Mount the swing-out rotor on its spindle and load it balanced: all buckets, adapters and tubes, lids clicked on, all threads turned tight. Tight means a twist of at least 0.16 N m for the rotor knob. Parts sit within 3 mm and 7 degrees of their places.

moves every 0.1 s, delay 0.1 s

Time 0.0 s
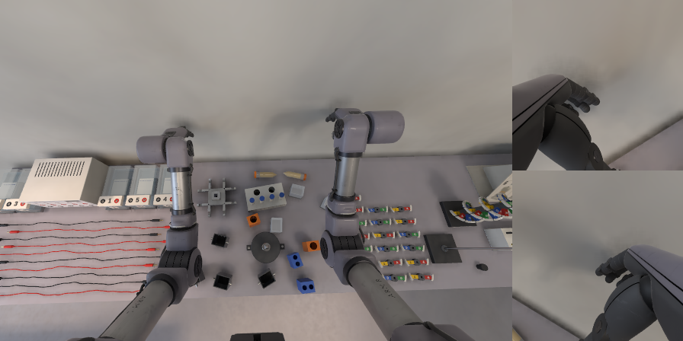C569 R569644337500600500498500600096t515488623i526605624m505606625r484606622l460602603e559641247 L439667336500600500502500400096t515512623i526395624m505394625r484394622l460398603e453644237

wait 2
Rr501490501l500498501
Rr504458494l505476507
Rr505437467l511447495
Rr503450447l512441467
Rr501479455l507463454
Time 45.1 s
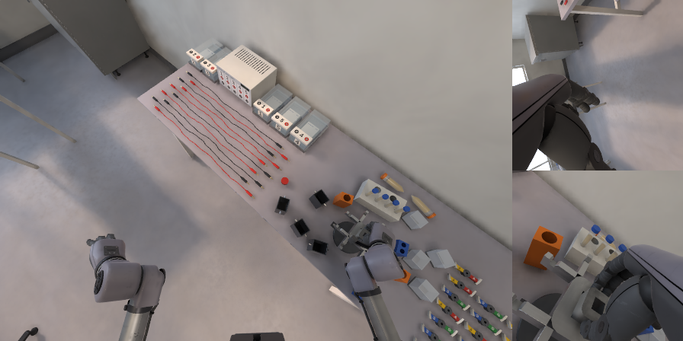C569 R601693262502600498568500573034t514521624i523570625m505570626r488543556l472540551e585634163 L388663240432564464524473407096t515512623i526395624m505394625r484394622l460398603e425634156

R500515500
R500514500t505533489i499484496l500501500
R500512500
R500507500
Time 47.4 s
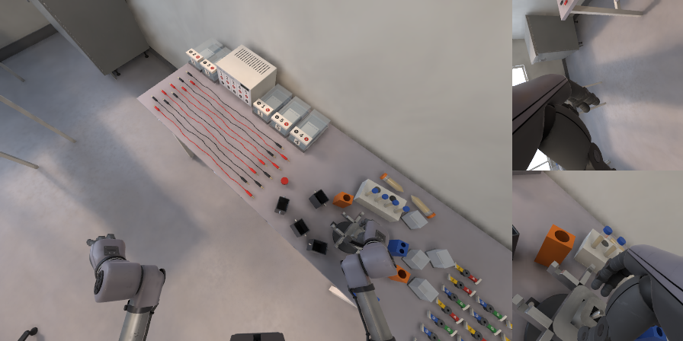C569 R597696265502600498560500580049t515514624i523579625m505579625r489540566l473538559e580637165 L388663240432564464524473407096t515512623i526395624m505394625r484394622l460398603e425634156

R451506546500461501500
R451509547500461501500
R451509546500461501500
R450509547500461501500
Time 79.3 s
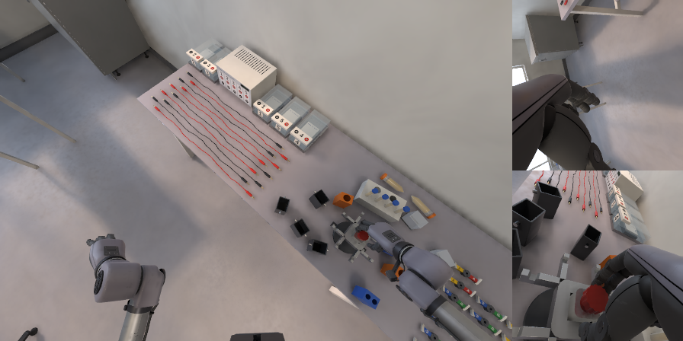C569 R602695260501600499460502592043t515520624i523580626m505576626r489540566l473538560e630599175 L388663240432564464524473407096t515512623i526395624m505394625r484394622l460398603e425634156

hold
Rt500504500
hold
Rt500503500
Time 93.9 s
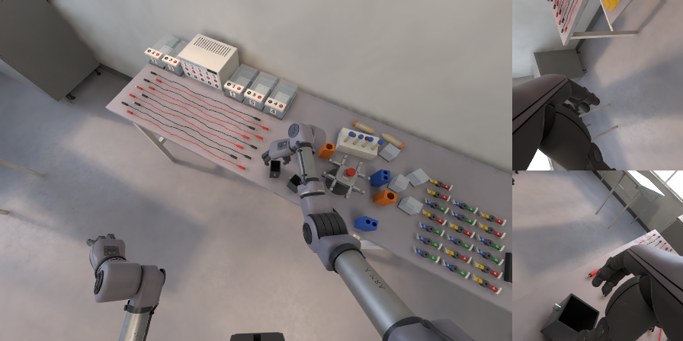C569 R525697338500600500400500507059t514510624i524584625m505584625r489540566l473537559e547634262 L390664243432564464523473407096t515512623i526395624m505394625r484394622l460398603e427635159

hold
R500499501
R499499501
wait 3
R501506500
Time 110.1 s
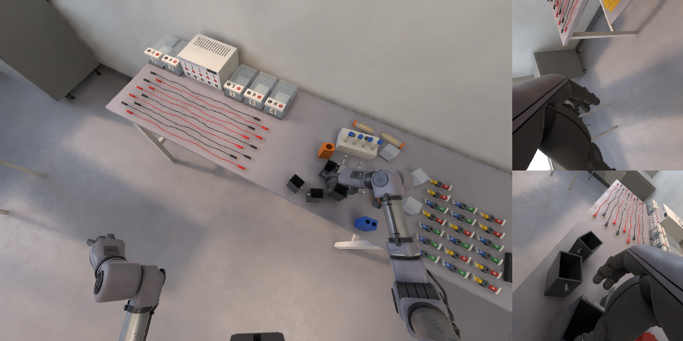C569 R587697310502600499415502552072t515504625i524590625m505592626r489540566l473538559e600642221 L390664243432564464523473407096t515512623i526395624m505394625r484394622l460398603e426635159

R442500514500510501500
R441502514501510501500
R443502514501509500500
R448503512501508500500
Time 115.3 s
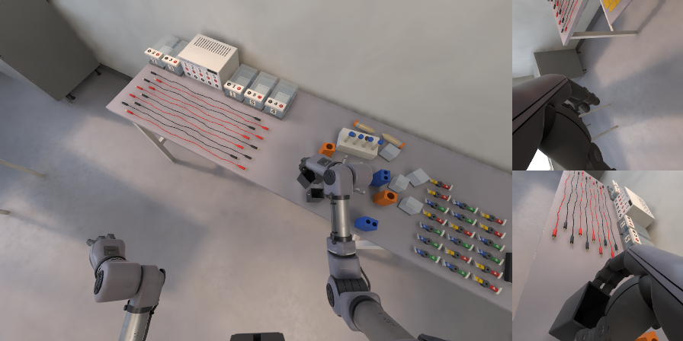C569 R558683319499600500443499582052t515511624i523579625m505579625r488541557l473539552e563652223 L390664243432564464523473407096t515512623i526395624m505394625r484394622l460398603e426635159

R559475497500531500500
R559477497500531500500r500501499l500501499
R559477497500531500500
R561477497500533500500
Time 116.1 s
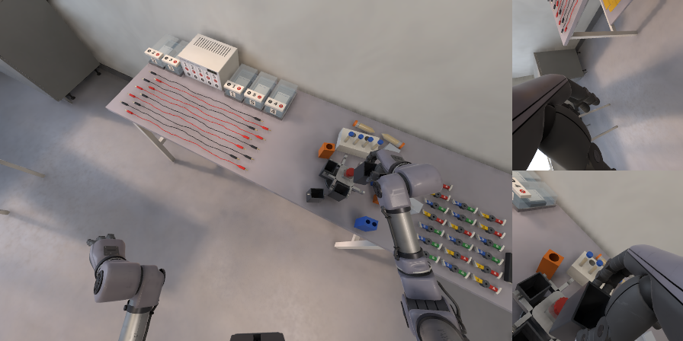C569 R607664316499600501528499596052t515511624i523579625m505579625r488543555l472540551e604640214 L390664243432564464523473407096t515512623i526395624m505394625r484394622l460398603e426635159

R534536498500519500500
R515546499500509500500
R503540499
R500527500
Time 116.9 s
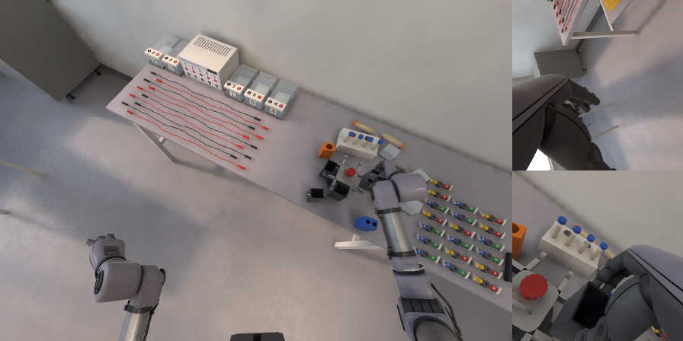C569 R620683316500600501549499587052t515511624i523579625m505579625r488543555l472540551e602642212 L390664243432564464523473407096t515512623i526395624m505394625r484394622l460398603e427635159

R500501501
R500504501
R500508502500501501500
R500512502
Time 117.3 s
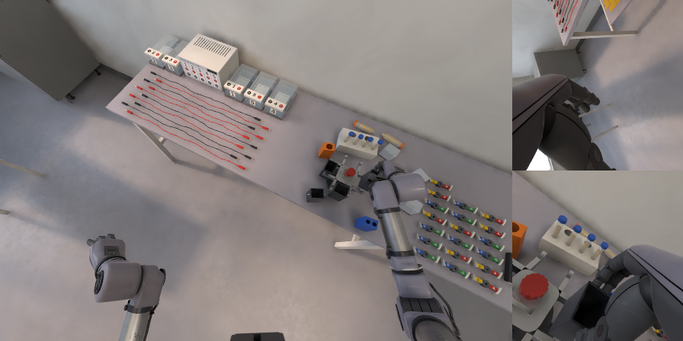C569 R620685316500600501549500587052t515511624i523579625m505579625r488543555l472540551e601642212 L390664243432564464523473407096t515512623i526395624m505394625r484394622l460398603e427635159

R500516501
R500524500
R500530500
R500529500
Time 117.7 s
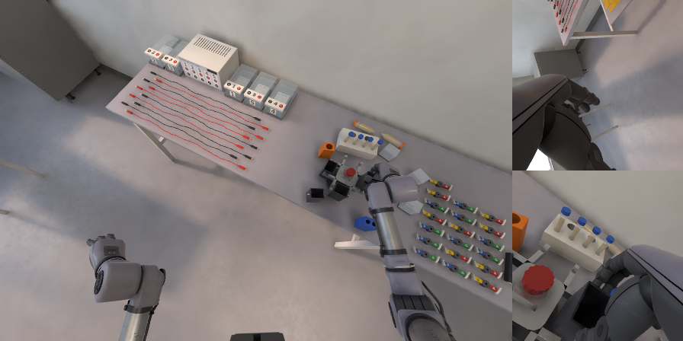C569 R620693316499600500550500587052t515511624i523579625m505579625r488543555l472540551e598644213 L390664243432564464523473407096t515512623i526395624m505394625r484394622l460398603e427635159

R500522500
R500515500
R500511500
R500506500
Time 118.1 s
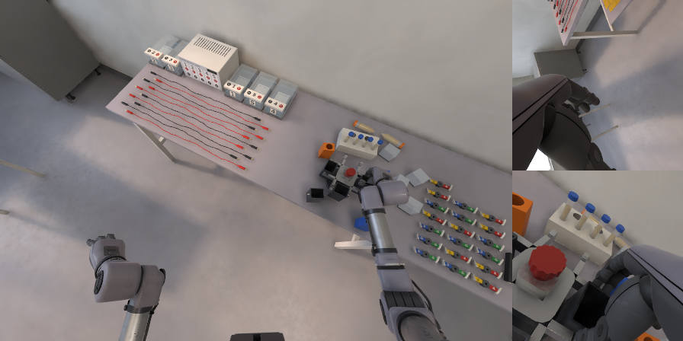C569 R620702316499600500550500587052t515511624i523579625m505579625r488543555l472540551e593646215 L390664243432564464523473407096t515512623i526395624m505394625r484394622l460398603e427635159

hold
hold
hold
hold
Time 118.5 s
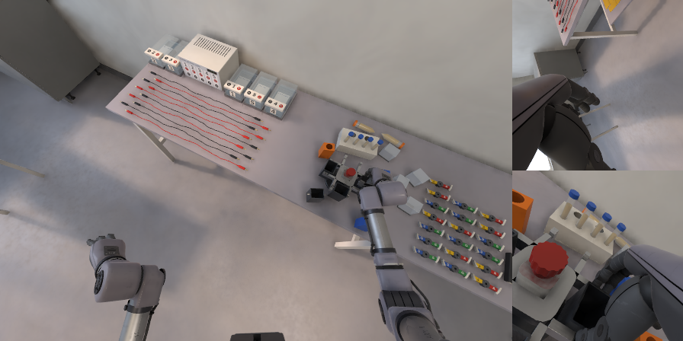C569 R620703316499600501550500587052t515511624i523579625m505579625r488543555l472540551e593646215 L390664243432564464523473407096t515512623i526395624m505394625r484394622l460398603e427635159

R500501500499500500500t501520497i499490499m500491498
Rt500508500i500496500m500496500
Rt500499500i500501500m500501500
hold
Ri500501500m500501500
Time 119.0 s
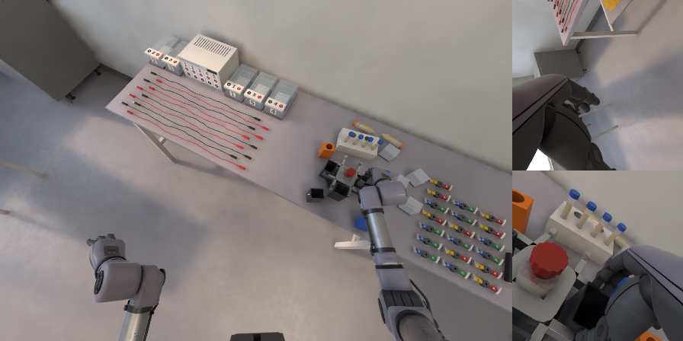C569 R620703316500600500550500587054t515509624i523579625m505579625r488543555l472540551e593646215 L390664243432564464523473407096t515512623i526395624m505394625r484394622l460398603e427635159

Rt501500500i500501500m500501500
Rt500498500i500503500m500503500
Rt500495500i501508500m500508500r500499502l500499502
Rt500497500i501508500m500508500r500498506l500499504
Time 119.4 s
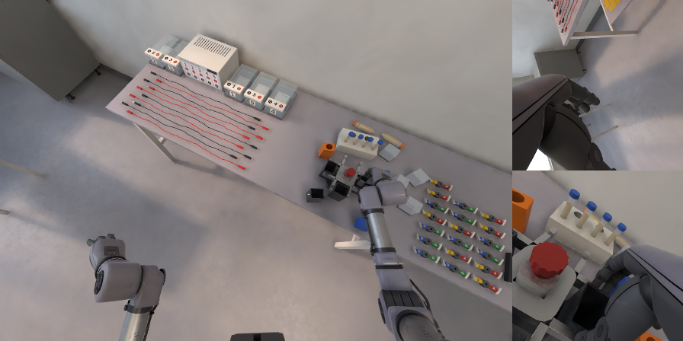C569 R620703316499600500550500587057t515508624i524581625m505581625r488543555l472540551e593646215 L390664243432564464523473407096t515512623i526395624m505394625r484394622l460398603e427635159

Rt500499500i501507500m500507501r500498508l501498505
R500500500t500501500m500505501r500498506l500498505
R500495500i500499500r500499504l500499504
R499487500t500501500r500500503l500500503
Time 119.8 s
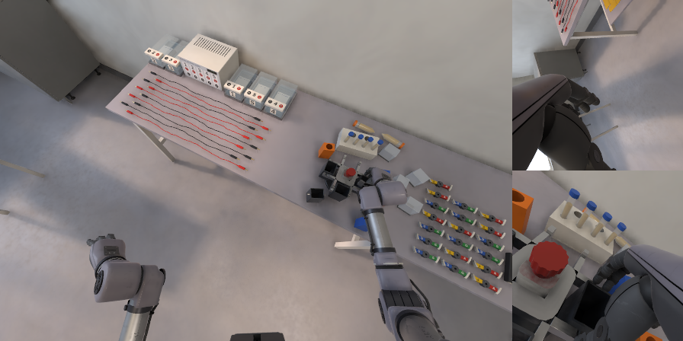C569 R620703316500600500550500587068t515506624i524589625m505588625r489540563l473538556e593646215 L390664243432564464523473407096t515512623i526395624m505394625r484394622l460398603e427635159

R493474499500498500500i500498500m500498500
R485462497500496500500t500501500m500499500r500500501l500500501
R469465494500492500500t500503500i500497500m500496500
R453477491500487500500t500502500i500499500m500499500
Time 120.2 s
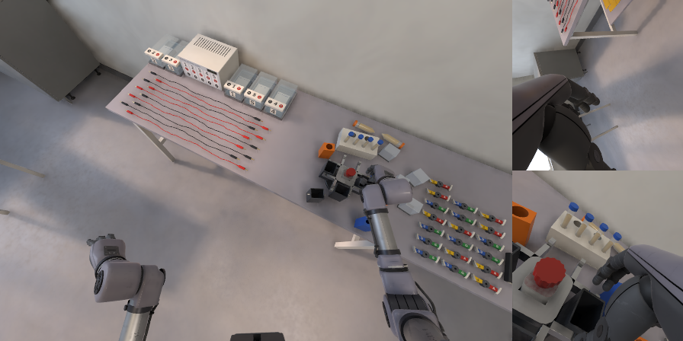C569 R617693316500600500548500588067t515506624i524587625m505589626r489540566l473538559e595645213 L390664243432564464523473407096t515512623i526395624m505394625r484394622l460398603e426635159

R441492488500484500500t500508500i500496500m500496499r500500499l500500499
R439502487500484500500t500501500i500498500m500498500r500500501l500500501
R438506488500484501500t500504500i500497500m500497500r500501500l500500501
R439507488499484501500t500498500i500501500r500500501
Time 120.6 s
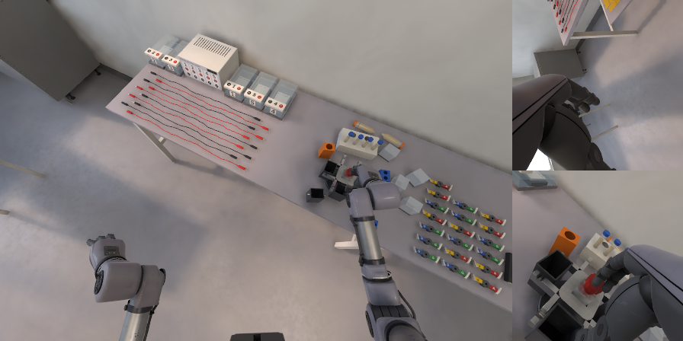C569 R595688311500600501529499596058t515512624i524584625m505586625r489540566l473537559e582650207 L390664243432564464523473407096t515512623i526395624m505394625r484394622l460398603e427635159

R444511489500485500500t500498500i500501500m500499500
R452517491500487500500i500501500
R471520494500492500500
R487518498
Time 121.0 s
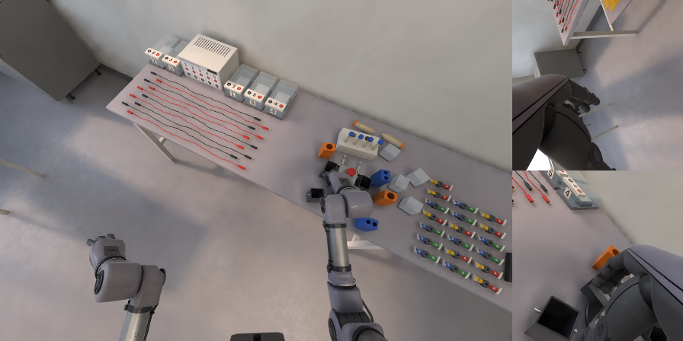C569 R572692307500600500508500600059t515510624i524584625m505584625r489540567l473537560e560653203 L390664243431563464523473407096t515512623i526395624m505394625r484394622l460398603e427635159

R498511500
hold
hold
hold
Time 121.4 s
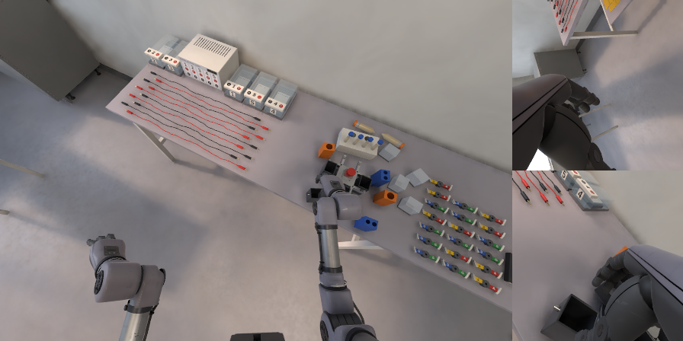C569 R568697307500600501506499600059t515510624i524584625m505584625r489540567l473537560e556653202 L390664243432564464523473407096t515512623i526395624m505394625r484394622l460398603e427635159

R500505499
R500512499
R500520499499499500500
R500523500
R501521500
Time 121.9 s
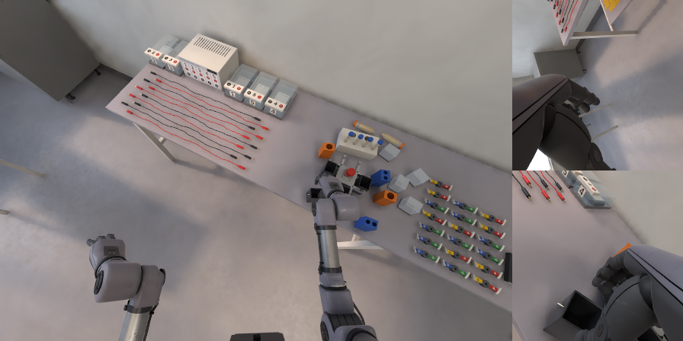C569 R568702306500600500505500600059t515510624i524584625m505584625r489540567l473537560e557653202 L390664243432564464523473407096t515512623i526395624m505394625r484394622l460398603e427635159

R500515500t500502500i500498500m500498500
R500508500t500505500i500495500m500495500
Rm500495500
Rt500504500i500495500m500495500
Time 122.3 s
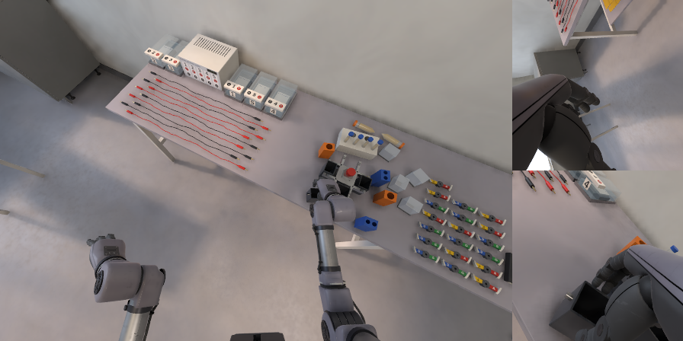C569 R568709306500600500505500600055t515512624i524582625m505582625r489540567l473537560e557653203 L390664243432564464523473407096t515512623i526395624m505394625r484394622l460398603e427635159

Rt500504500i500495500m500495500
Rt500504500i500495500m500495500
Rt500504500i500495500m500495500
Rt500499500i500499500m500499500
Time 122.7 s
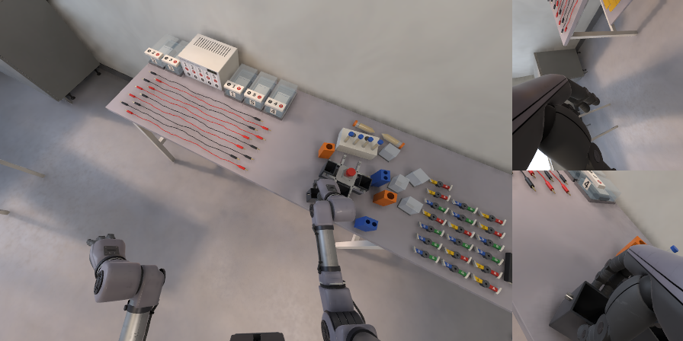C569 R569708306500600500505500600044t515516624i523576625m505576626r489540567l473537560e557653203 L390664243432564464523473407096t515512623i526395624m505394625r484394622l460398603e427635159

Rt500508499i500497500m500497499r500500498l500500499
Rt501517497i500494499m500493498r500500497l500500497
R500499500t501523495i499490498m500490497r500500497
R500492500t502521496r500500497l500500497
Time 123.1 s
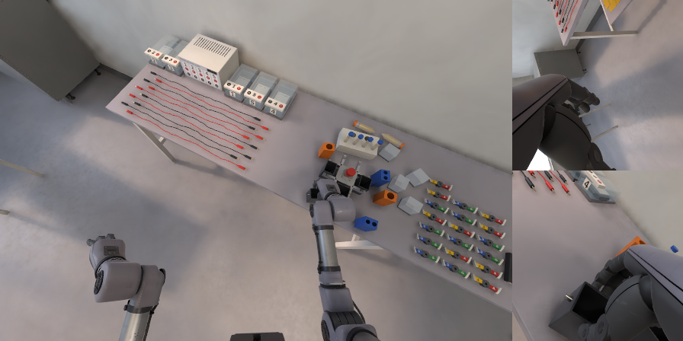C569 R569708306500600500505500600042t515518624i523575625m505575625r489540565l473537559e557653203 L390664243432564464523473407096t515512623i526395624m505394625r484394622l460398603e427635159

R500481501t502522495i499488497m500488496r500500497l500500498
R500463501i499488498r500500497l500500498
R502449502r500500497l500500498
R507438506500502501500
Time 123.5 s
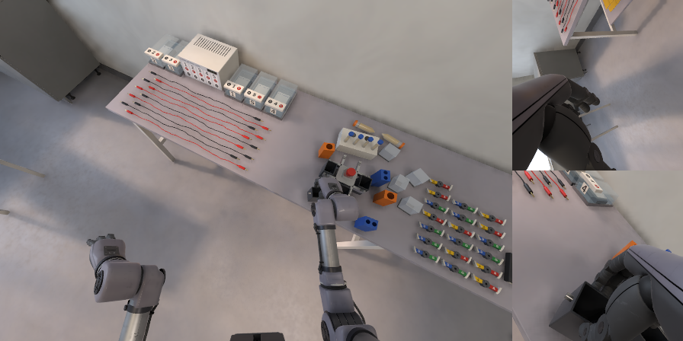C569 R569701306500600500505500600040t515519624i523574625m505574625r489540561l473537555e557653202 L390664243432564464523473407096t515512623i526395624m505394625r484394622l460398603e427635159

R514439513500505500500m500488497r500501497l500501498
R526445523500508500500
R537455532500511500500
R545468538500514500500r500501499l500501498
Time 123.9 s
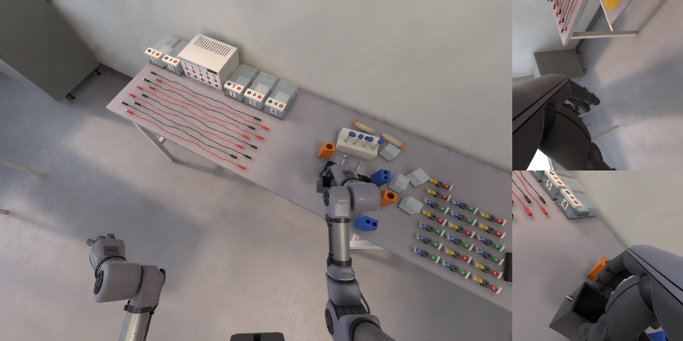C569 R574677311500600500511500599040t515519624i523574625m505574625r488541558l473538553e563653211 L390664243432564464523473407096t515512623i526395624m505394625r484394622l460398603e426635159

R548476540500515500500
R550480542500516499500
R549484542500516499500t503522495r500501499l500501499
R548497541500515499500
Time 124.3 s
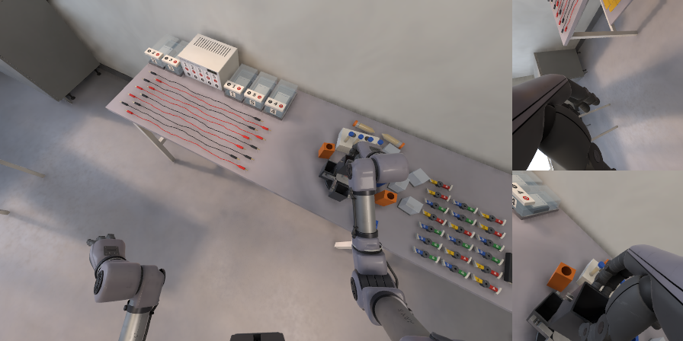C569 R594666327500600500532500595040t515519624i523574625m505574625r488542557l472539551e580648229 L390664243432564464523473407096t515512623i526395624m505394625r484394622l460398603e426635158

R543514536500513499500
R530535525500510499500
R515548513
R503544503501502500500
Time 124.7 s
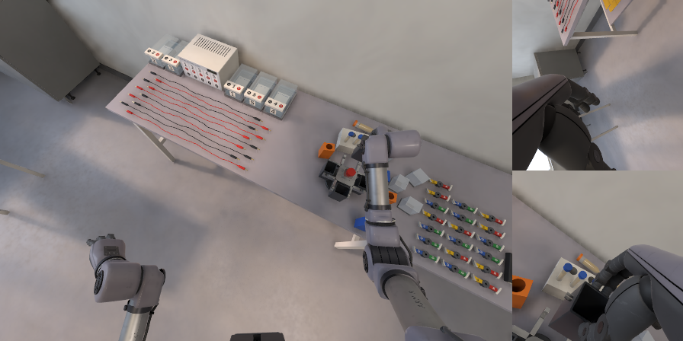C569 R611670342500600499549501587040t515518624i523574625m505574625r488543556l472540551e586642243 L390664243432564464523473407096t515512623i526395624m505394625r484394622l460398603e426635158

R500530500
R499515500
hold
hold
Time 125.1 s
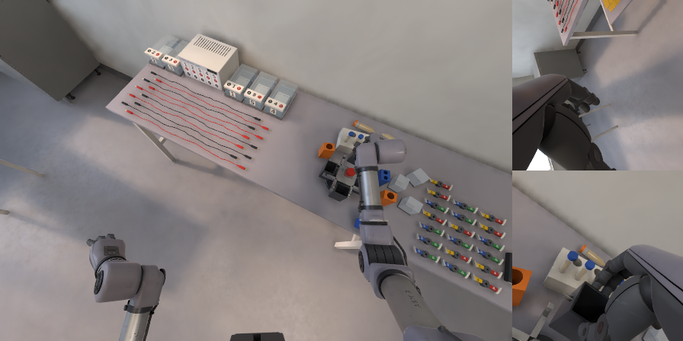C569 R613683343500600500551500586040t516518624i523574625m505574625r488543556l472540551e583643242 L390664243432564464523473407096t515512623i526395624m505394625r484394622l460398603e427635159

hold
R498502501500496500500
R497505502500493500500
R498510502500494500500
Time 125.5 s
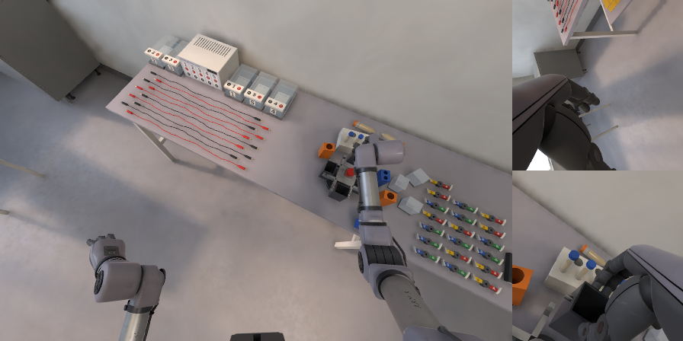C569 R612684343500600500549500587040t516518624i523574625m505574625r488543556l472540551e583643242 L390664243432564464523473407096t515512623i526395624m505394625r484394622l460398603e427635159

R500515501
R500525500
R500532500
R499531500
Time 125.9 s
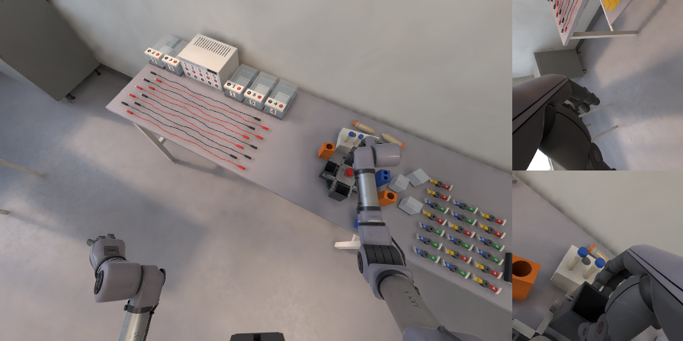C569 R612691343500600500544500590040t516518624i523574625m505574625r488543556l472540551e583643242 L390664243432564464523473407096t515512623i526395624m505394625r484394622l460398603e427635159

R500523500500500500500
R500518500
R500513500
R500507500
